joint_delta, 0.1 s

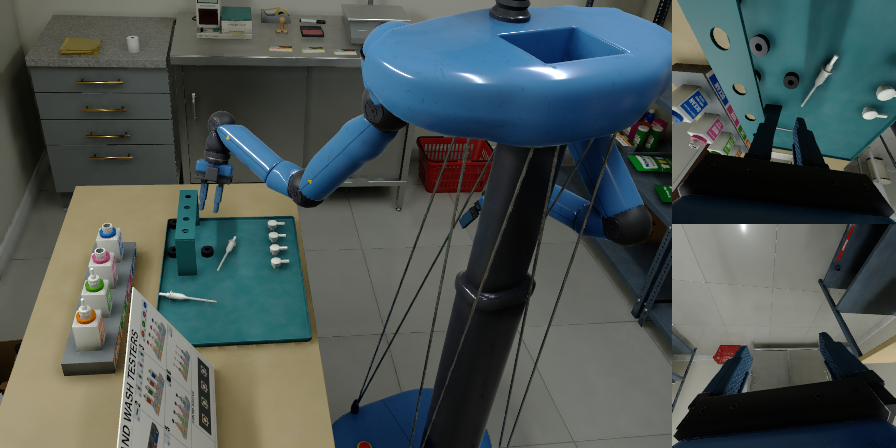R joints -4 -60 143 -3 -52 5, 211 -216 128, 52 0 -85, 0 100 0, 94. L joints 24 29 77 -25 -114 120, 490 489 154, -31 29 -91, -49 -87 -11, 28. Torso joints 793. Base. Camera -945 868 1160, 72 -39 -58, -43 -90 7

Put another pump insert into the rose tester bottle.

R488500500492499515500 L433522407483515528500 B500500500
